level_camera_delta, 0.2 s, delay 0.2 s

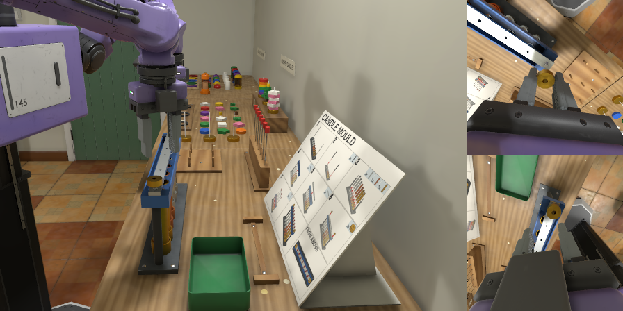R -133 241 672, -1 100 0, -84 -1 -53, 44. L -162 254 1011, 0 100 0, -47 0 88, 29. Base. Camera 498, 1 35 94, 100 -2 0

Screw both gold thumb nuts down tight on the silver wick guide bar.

R500500499500500500500 L496514499500489500489
